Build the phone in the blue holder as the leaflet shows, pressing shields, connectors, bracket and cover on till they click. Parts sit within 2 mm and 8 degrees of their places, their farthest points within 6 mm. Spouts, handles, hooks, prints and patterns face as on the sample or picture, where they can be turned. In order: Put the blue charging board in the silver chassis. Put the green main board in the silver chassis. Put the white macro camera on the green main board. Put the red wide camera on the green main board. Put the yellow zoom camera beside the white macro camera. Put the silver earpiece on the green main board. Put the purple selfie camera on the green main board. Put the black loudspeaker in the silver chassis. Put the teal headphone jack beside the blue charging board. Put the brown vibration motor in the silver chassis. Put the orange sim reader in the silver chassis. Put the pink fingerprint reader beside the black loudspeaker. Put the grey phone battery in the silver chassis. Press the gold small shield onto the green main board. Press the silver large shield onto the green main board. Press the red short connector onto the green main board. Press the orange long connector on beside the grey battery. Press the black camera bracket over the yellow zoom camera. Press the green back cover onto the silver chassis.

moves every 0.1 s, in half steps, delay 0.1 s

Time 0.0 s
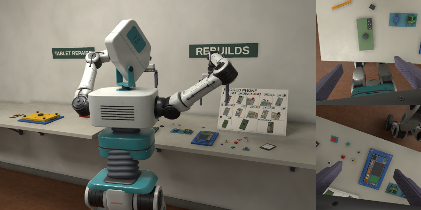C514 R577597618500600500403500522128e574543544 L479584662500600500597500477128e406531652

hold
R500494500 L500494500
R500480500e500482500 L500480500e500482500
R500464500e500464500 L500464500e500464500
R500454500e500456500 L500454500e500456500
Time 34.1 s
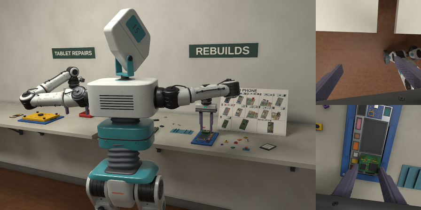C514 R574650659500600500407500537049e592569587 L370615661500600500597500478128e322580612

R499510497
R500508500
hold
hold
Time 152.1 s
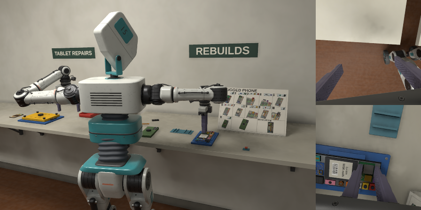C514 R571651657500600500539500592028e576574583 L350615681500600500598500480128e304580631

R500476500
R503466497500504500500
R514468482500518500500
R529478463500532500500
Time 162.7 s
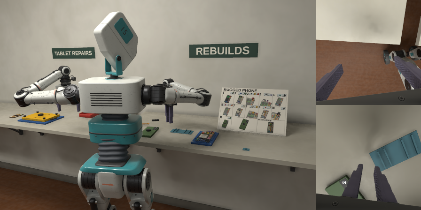C514 R513643691500600499550499413028e564590635 L350615681500600500598500480128e304580631

R397500573503534499500e424484589
R398500574502534501500e414490583
R398504575502532501500
R398512575502532501500
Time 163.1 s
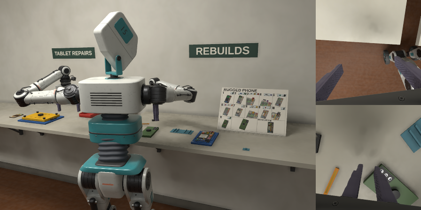C514 R491644708500600499527499404028e547589655 L350615681500600500598500480128e304580631

R399520572502532501500
R414528563504530502500
R432530551504526502500
R458524532502518501500
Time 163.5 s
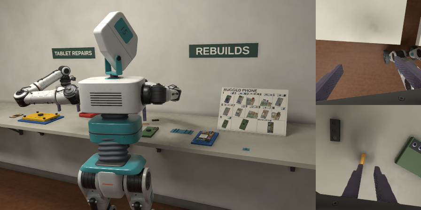C514 R470648722500600499504499400028e524589668 L350615681500600500598500480128e304580631

R479514517502510501500
R494508508
hold
R500500500502500501500
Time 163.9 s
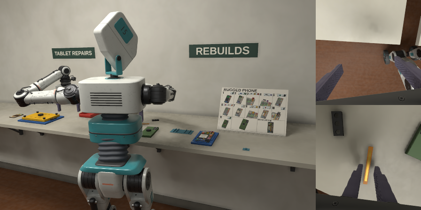C514 R466651725500600499497499400028e515590670 L350615681500600500598500480128e304580631

hold
hold
R502514501
R502526501
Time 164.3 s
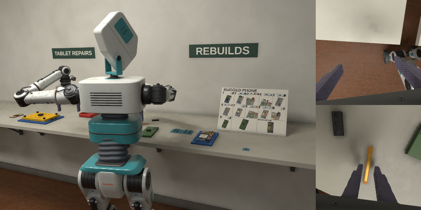C514 R466651726500600500497500400028e516590670 L350615681500600500598500480128e304580631

R502526501
R501518503
R499510502
R500506500
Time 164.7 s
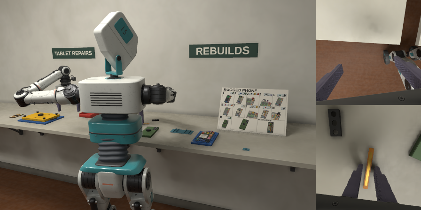C514 R466656726500600500497500400028e516592669 L350615681500600500598500480128e304580631

R500504500
hold
hold
R500500500500500500479
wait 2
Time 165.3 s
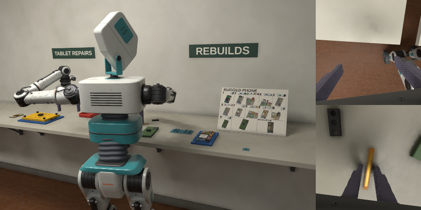C514 R466657726500600500497500400028e516592669 L350615681500600500598500480128e304580631

hold
hold
hold
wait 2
R500494500
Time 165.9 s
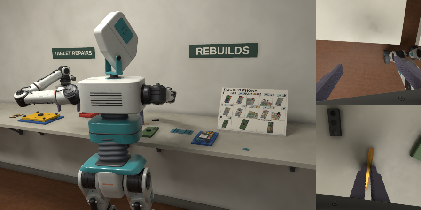C514 R466657726500600500497500400011e516592669 L350615681500600500598500480128e304580631

R500484500
R500470500
R503458497
R517452486500494500500
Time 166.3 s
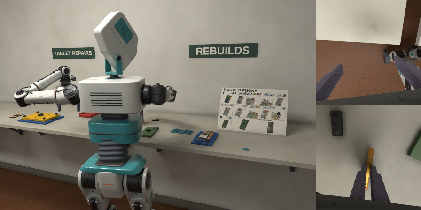C514 R466652726500600500497500400011e516591670 L350615681500600500598500480128e304580631

R534456471498486499500
R561470450498476499500
R584484432500470500500
R597494418497468501500
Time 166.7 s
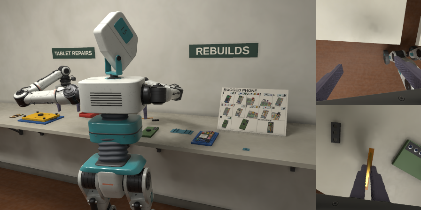C514 R476644718500600501510501401011e527588667 L350615681500600500598500480128e304580631

R603498414497466501500
R604502410498466499500
R606502411496468498500
R606502411496468498500
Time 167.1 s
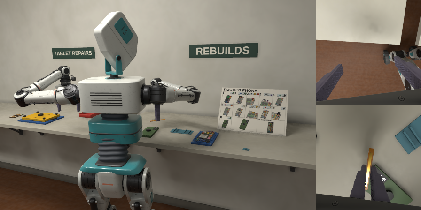C514 R499643699500600501535501406011e551589651 L350615681500600500598500480128e304580631

R606502411498466499500
R604502410498466499500
R604502412498466499500
R605500413498466499500
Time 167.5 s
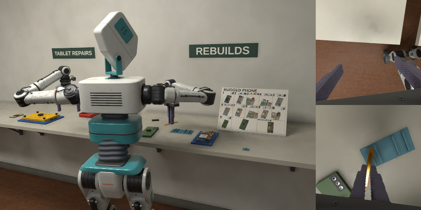C514 R522643679500600501557501418011e569587627 L350615681500600500598500480128e304580631

R605500413498466499500
R605500413498468499500
R604500412498468499500
R603502414498466499500
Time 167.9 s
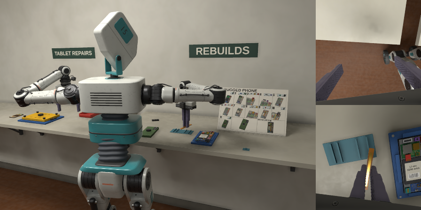C514 R545643660500600500576500435011e577579596 L350615681500600500598500480128e304580631

R602508416498466499500
R589516425498470499500e474462408
R571520441500474500500
R546516465501480498500
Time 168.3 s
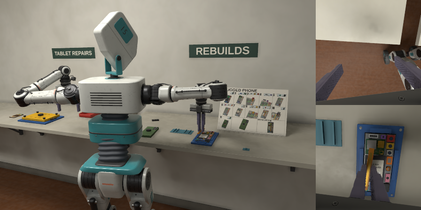C514 R563645644500600500588500452011e572568571 L350615681500600500598500480128e304580631

R521510481499488497500
R508504492
R503502499500500500500
hold
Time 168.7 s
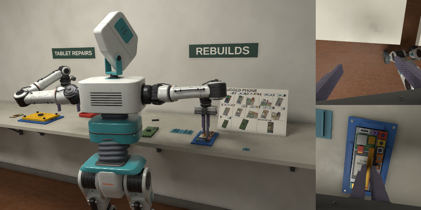C514 R569648639500600500592500461011e570566566 L350615681500600500598500480128e304580631

R500500500
hold
R500506500
R500514500
R500514500
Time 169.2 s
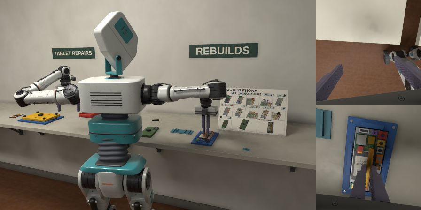C514 R570649639500600500592500461011e570566565 L350615681500600500598500480128e304580631

R500510500
R498508499
R498508499
R500508500
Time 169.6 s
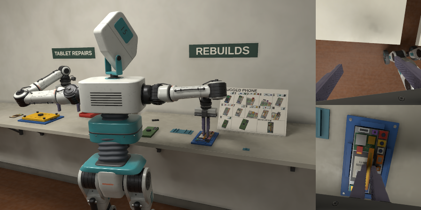C514 R570651639500600500592500461011e570566566 L350615681500600500598500480128e304580631

R500510500
R500516500
R500520500
hold
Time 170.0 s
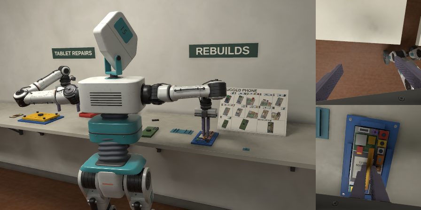C514 R570652639500600500592500461011e571566566 L350615681500600500598500480128e304580631

R500520500
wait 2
R500524500
R500526500
R500530500
R500534500
hold
